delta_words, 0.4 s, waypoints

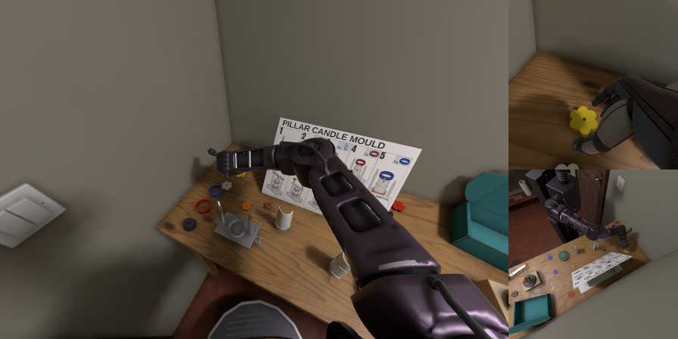R -74 517 497, -28 93 26, 69 0 73, 36, tips 12 6 105, 13 72 106, 5 36 62, -9 33 56, -18 33 49. Base. Camera 571, 0 72 69, 100 0 0

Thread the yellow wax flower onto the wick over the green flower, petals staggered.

R right 7 down 17 away 13 cw 1t500500500i500500500m500500500r500500500l500500500 B500500500
